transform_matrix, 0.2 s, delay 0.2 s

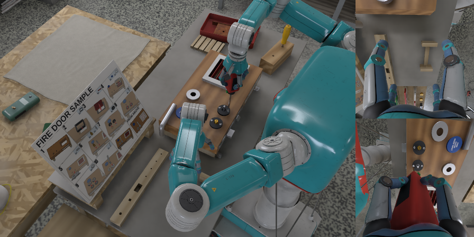R 325 45 293, 0 1 -100, 83 -55 0, 35, tips 0 -26 122, 23 0 122, 0 22 122, -25 0 122. L 296 329 202, -1 0 -100, -59 -81 1, 126, tips 0 73 123, 72 0 123, 0 -73 123, -73 0 123. Base. Camera -47 843 1229, 37 -47 -80, -79 -61 -1
right matrix: 0.551 0.835 0.002 0.325 0.835 -0.551 0.008 0.045 0.007 -0.003 -1.000 0.293; gripper: 0.035; thumb: 0.000 -0.026 0.122; index: 0.023 0.000 0.122; middle: 0.000 0.022 0.122; ring: -0.025 0.000 0.122
left matrix: 0.808 -0.589 -0.007 0.296 -0.589 -0.808 -0.002 0.329 -0.005 0.006 -1.000 0.202; gripper: 0.126; thumb: 0.000 0.073 0.123; index: 0.072 0.000 0.123; middle: 0.000 -0.073 0.123; ring: -0.073 0.000 0.123
base: 0.000 0.000 0.000

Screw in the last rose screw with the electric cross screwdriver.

right matrix: 0.550 0.835 0.002 0.324 0.835 -0.550 0.006 0.045 0.006 -0.002 -1.000 0.288; gripper: 0.020; thumb: 0.000 0.005 0.103; index: -0.020 0.000 0.088; middle: 0.000 -0.020 0.088; ring: 0.017 0.005 0.090
left ring: -0.072 0.000 0.123
